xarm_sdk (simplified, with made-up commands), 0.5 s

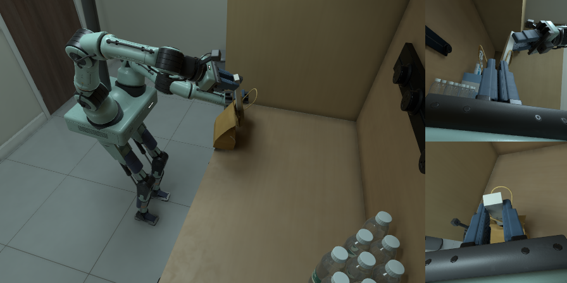R 558 -201 321, 68 55 -50, 44 -84 -33, 23. L 565 -88 208, 27 -67 69, -95 -32 7, 6. Camera 725 -972 801, -21 70 -68, 96 29 0
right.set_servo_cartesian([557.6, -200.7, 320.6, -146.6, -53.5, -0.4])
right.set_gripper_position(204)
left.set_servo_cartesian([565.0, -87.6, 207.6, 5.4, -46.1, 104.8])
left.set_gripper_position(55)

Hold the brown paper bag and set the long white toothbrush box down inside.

right.set_servo_cartesian([555.6, -202.3, 319.3, -145.1, -54.8, -1.1])
right.set_gripper_position(154)
left.set_servo_cartesian([564.3, -87.9, 206.6, 0.9, -46.1, 108.6])
left.set_gripper_position(0)
